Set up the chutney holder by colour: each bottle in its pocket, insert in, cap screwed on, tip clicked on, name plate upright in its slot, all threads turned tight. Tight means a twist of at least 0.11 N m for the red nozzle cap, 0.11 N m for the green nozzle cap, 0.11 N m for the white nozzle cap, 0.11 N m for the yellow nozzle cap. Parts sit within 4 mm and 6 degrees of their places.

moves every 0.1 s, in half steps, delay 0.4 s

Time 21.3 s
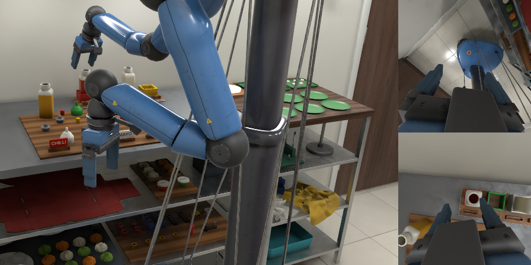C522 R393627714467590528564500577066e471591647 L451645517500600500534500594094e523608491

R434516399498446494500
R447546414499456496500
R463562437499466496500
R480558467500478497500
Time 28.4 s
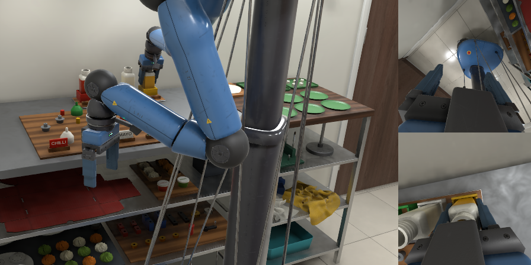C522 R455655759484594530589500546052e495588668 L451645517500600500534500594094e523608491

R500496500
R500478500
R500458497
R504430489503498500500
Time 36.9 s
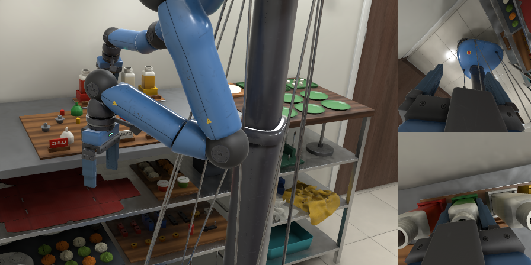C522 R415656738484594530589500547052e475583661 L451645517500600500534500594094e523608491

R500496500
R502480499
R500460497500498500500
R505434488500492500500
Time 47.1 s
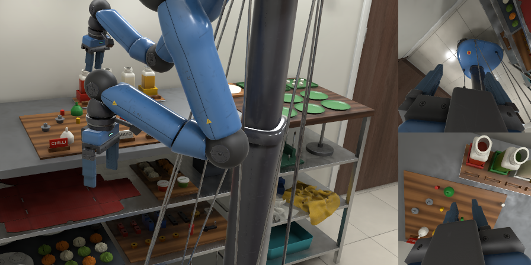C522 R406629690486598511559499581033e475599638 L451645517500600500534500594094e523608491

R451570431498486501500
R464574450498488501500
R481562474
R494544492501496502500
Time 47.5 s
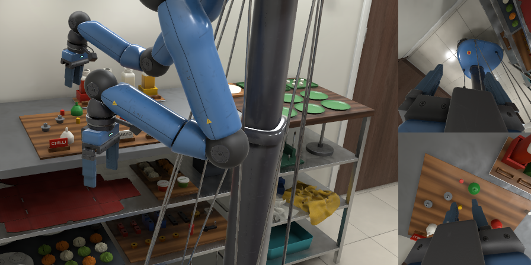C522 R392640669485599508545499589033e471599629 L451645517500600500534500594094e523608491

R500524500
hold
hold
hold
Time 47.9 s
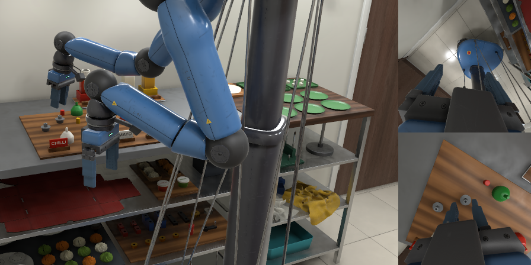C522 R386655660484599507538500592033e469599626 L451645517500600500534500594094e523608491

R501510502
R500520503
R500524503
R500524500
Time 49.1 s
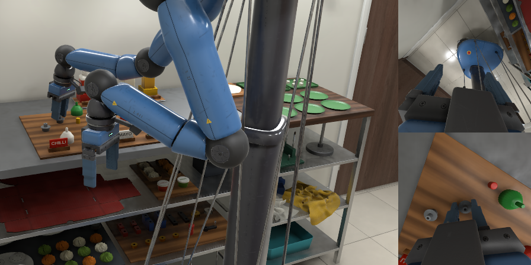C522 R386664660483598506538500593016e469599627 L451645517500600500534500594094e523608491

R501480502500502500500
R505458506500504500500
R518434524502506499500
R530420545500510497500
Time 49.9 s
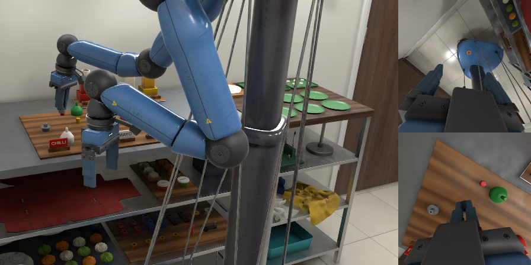C522 R389650665484598508542500591012e471600628 L451645516500600500534500594094e523608491

R557444591499522498500
R556446593500522500500
R558450595502522499500
R558452595502522499500
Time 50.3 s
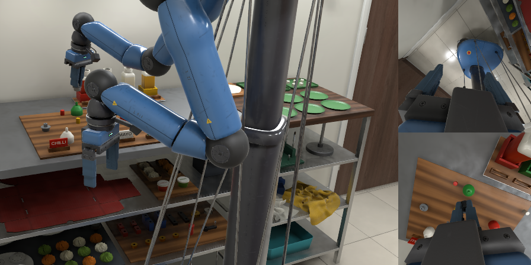C522 R401635684485598509555501584012e474599636 L451645517500600500534500594094e523608491

R557458598500524500500
R557462598500522500500
R557468601502520499500
R557476603502520499500
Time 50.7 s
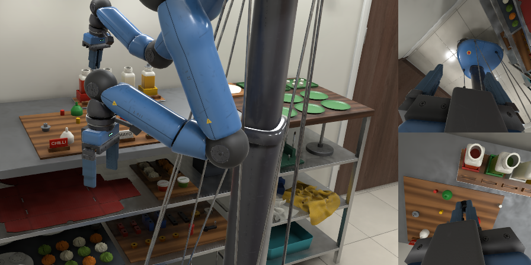C522 R413624705487599512568500573012e476594647 L451645517500600500534500594094e523608491

R555492605500520500500
R553510602501516502500
R543534584503512500500
R530554561503510500500
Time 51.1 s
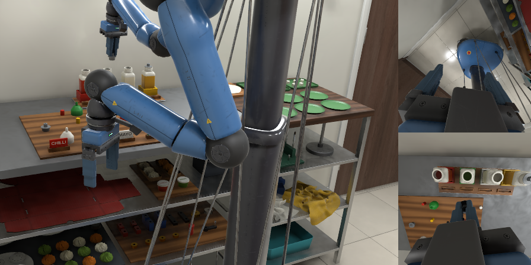C522 R426617727490599513579500561012e478586660 L451645517500600500534500594094e523608491

R513554531
R502544509500504500500
R499524498
hold
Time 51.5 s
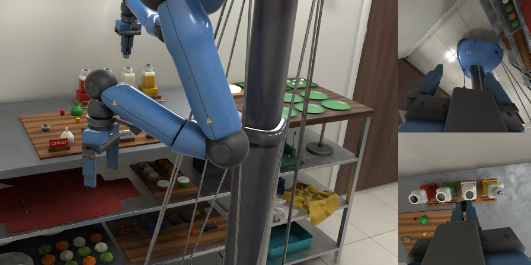C522 R436624746491599514585500552012e482579670 L451645517500600500534500594094e523608491

hold
hold
R499506498500498500500
R497514500
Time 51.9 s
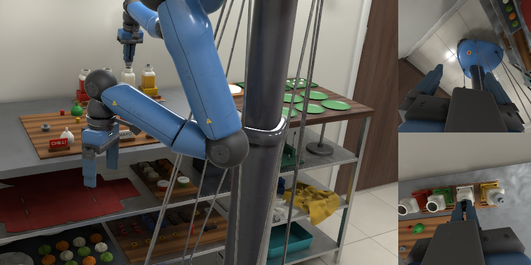C522 R436630747491599515586500551012e482579670 L451645517500600500534500594094e523608491

R499518498
R500518500
R500518500
R500514500
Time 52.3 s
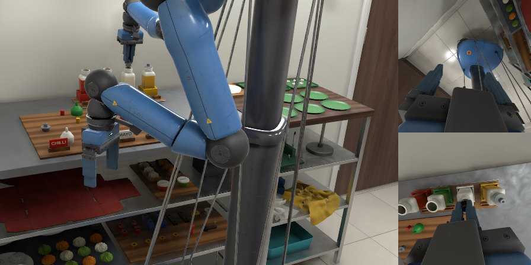C522 R436631747491599515586500551012e482579670 L451645517500600500534500594094e523608491

R500508500
hold
hold
R502506499
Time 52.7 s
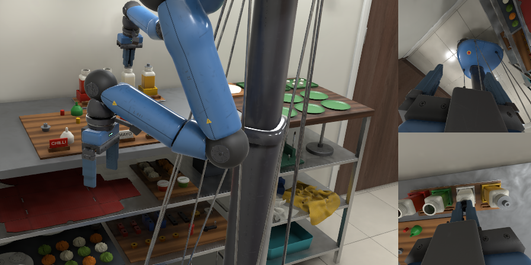C522 R436635747491599514586500551012e482579670 L451645517500600500534500594094e523608491

R502512499
hold
hold
R500508500
R500502500500500500517
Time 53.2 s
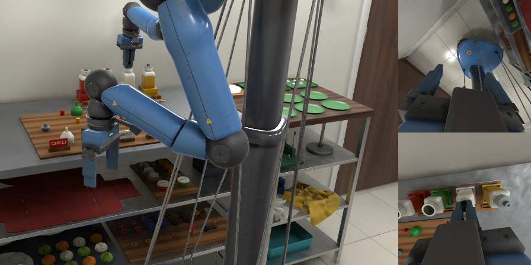C522 R436635747491598515586500551012e482579670 L451645516500600500534500594094e523607491

hold
hold
hold
hold
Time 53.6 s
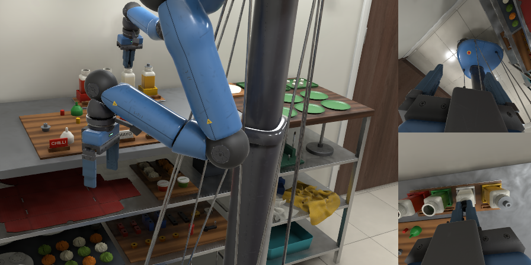C522 R436635747491598515586500551012e482579670 L451645516500600500534500594094e523608491

hold
R500496500
R500478497
R504460492
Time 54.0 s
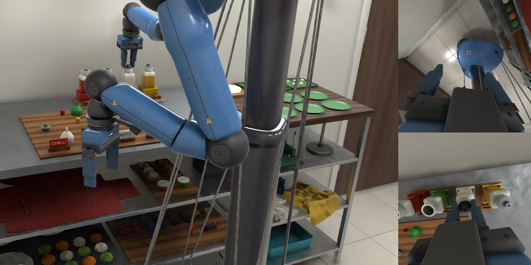C522 R436636747491598515586500551029e482579670 L451645517500600500534500594094e523608491

R509452470503498500500
R515450443504496502500
R522460417505494503500
R528476399507492505504
R535492388507492505500
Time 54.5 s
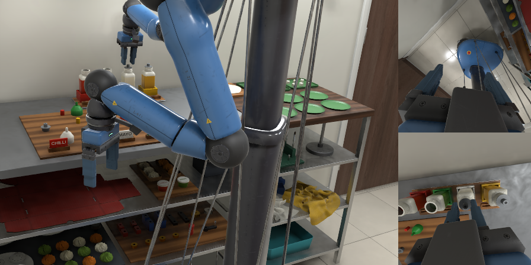C522 R436630745491598515586500552029e483583667 L451645517500600500534500594094e523608491

R537506384505492503500
R537516384504490502500
R538524386504490502500
R541532386500490500500
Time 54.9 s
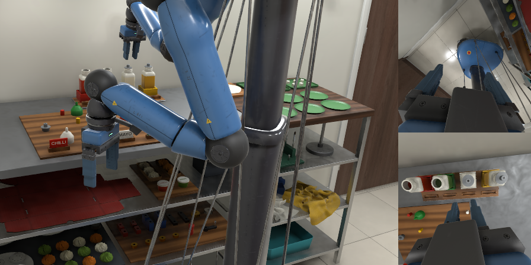C522 R442623726486597520583500556029e491600651 L451645517500600500534500594094e523608491

R541538386496490498500
R542542388495490497500
R542548390495490497500
R541554393493490495500
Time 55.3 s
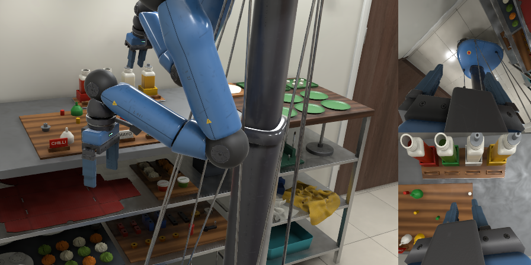C522 R450626701483596523579499561033e502612630 L451645517500600500534500594094e523608491

R543558395492490494500
R539566408492492494500
R532574429493494495500
R520568455495496497500
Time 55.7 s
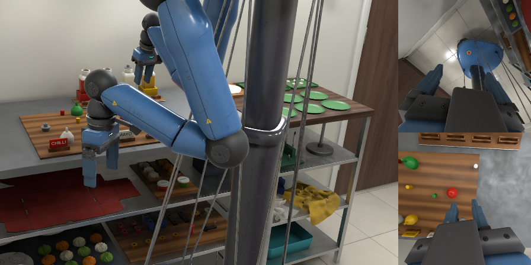C522 R459636677484597519574500567033e517617610 L451645517500600500534500594094e523608491

R509554480
R502534496
R500514500
hold
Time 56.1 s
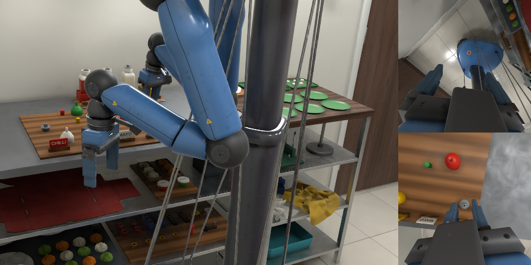C522 R467651659487598513570500571033e530617597 L451645516500600500534500594094e523608491

hold
hold
hold
hold
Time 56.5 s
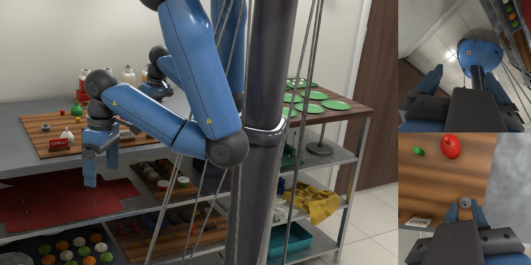C522 R468657658487598512570500571033e531616596 L451645517500600500534500594094e523608491

R500498503
hold
hold
R499502498
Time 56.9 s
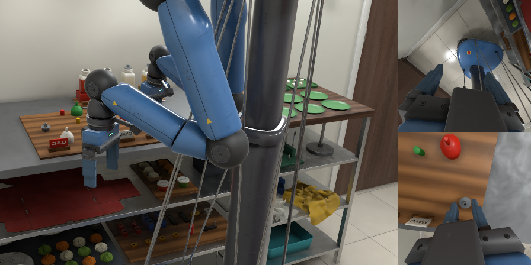C522 R468657658487598512570500571033e531616596 L451645517500600500534500594094e523608491

R500510497
R500518497
R500524497
R499526498
R500522500
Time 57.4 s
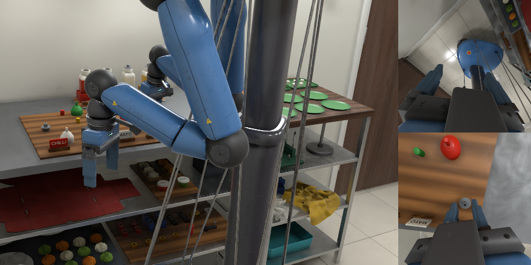C522 R468657658487598512570500571033e531616596 L451645517500600500534500594094e523608491

R500514500500500500468
R500506500
hold
hold
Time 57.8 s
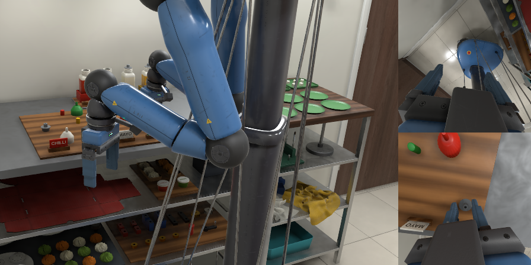C522 R468662657487598512570500571033e532616595 L451645517500600500534500594094e523608491

hold
hold
R500496500
R500482503
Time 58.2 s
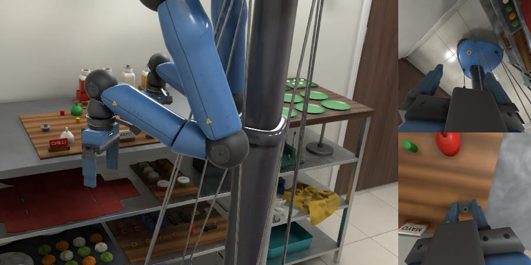C522 R468664657487598512570500571021e532616595 L451645517500600500534500594094e523608491

R496462508
R486440527
R474428550501502502500
R461430569504504502500
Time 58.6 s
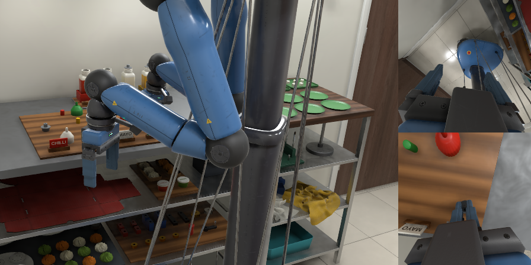C522 R468663657487598512570500571012e532616595 L451645517500600500534500594094e523608491

R453434581504504502500
R446438586503504503500
R444442586504504505500
R444446583505504503500
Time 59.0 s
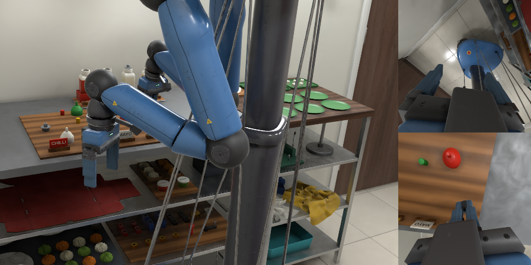C522 R464650665486598513571500571012e522618605 L451645516500600500534500594094e523608491

R441446582504504502500
R439448584501504502500
R438452585500504500500
R438456585499504498500
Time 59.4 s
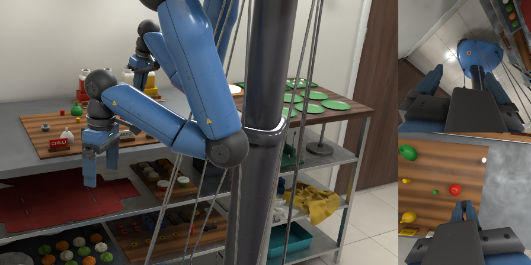C522 R451636684485597516573500569012e506615623 L451645517500600500534500594094e523608491

R438458585499504498500
R436464586499504498500
R438472588499504498500
R443486588497504500500
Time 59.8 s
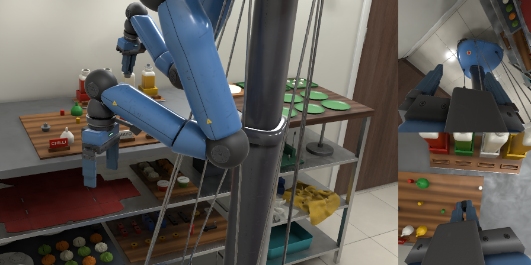C522 R438626702485597517575500566012e490605641 L451645517500600500534500594094e523608491

R448502587496504498500
R459524573
R472544554
R486552530500500500500
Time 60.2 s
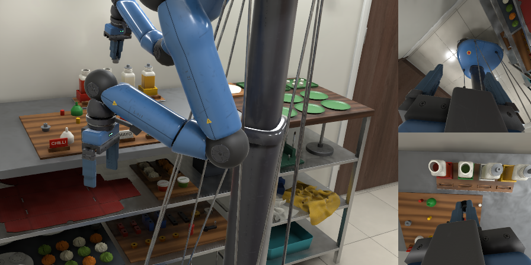C522 R424619722488598515577500564012e478588658 L451645517500600500534500594094e523608491

R496544511
R500528500
hold
hold
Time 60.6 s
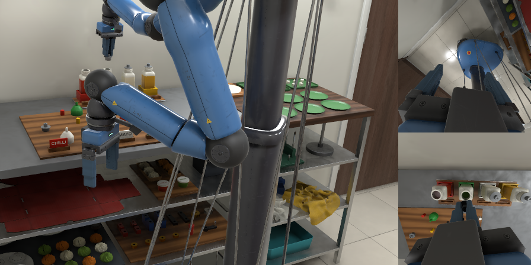C522 R416625736489599513578500563012e472574667 L451645517500600500534500594094e523608491

hold
hold
hold
R502500499
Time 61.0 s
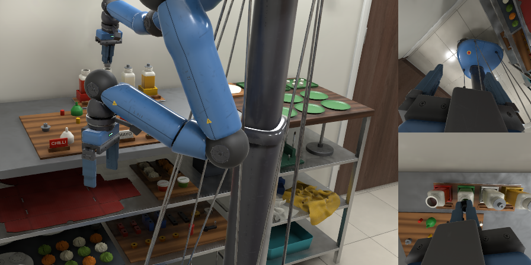C522 R416630737489599513578500563012e472574667 L451645517500600500534500594094e523608491

R502502499
hold
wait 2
R500506500
R500512500
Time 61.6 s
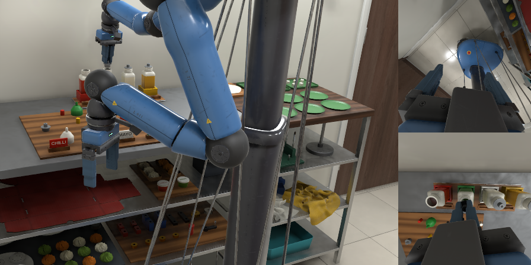C522 R416630737489599513578500563012e472574666 L451645517500600500534500594094e523608491

R500516500
R500518500
R500518500
R500514500
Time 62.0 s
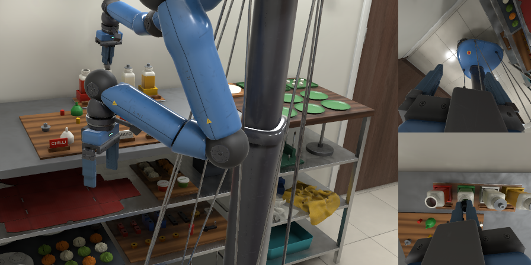C522 R416632737489599513578500563012e472574667 L451645517500600500534500594094e523608491

hold
hold
R500508500
R500512500
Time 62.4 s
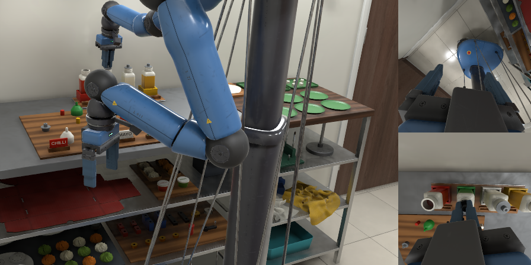C522 R416635737489599513578500563012e472574667 L451645517500600500534500594094e523608491

R502514499
R500512500500502500500
R500508500
R500502500500500500517
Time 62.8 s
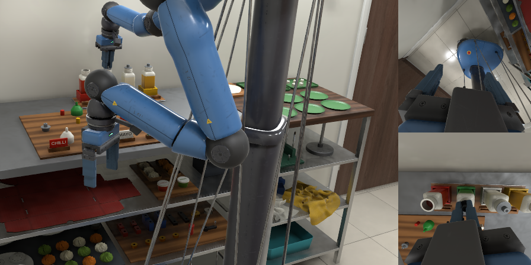C522 R416635737489599513578500563012e472573667 L451645516500600500534500594094e523607491

hold
hold
hold
R500496497
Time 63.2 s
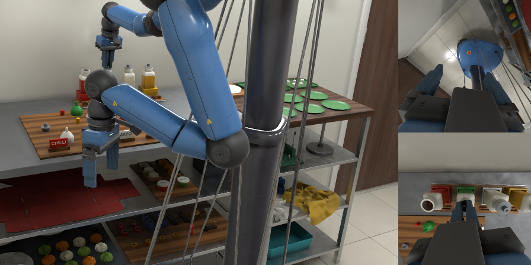C522 R416635737489598514578500562012e472574666 L451645516500600500534500594094e523608491

R500480497
R496460493500498500500
R483446467500494500500
R469442437500490500500
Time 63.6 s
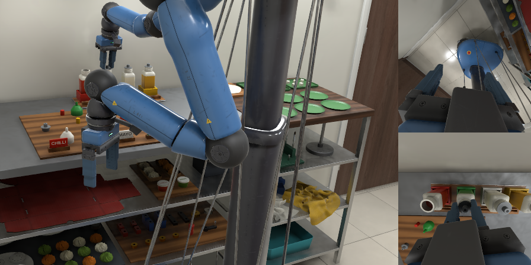C522 R416635737489598514578500562029e472575666 L451645517500600500534500594094e523608491

R459454412501486502500
R453470396501482502504
R452488389501480502500
R454500388501480502500
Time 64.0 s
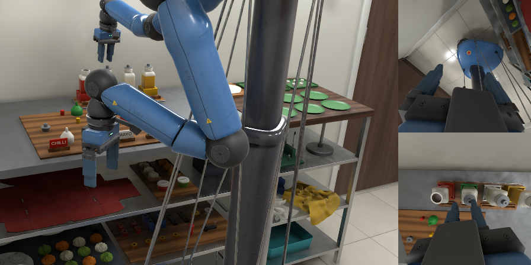C522 R412625730488598513575500566029e471579662 L451645517500600500534500594094e523608491

R455512389501478502500
R455518389501476502500
R457524388501476502500
R458528389501476502500
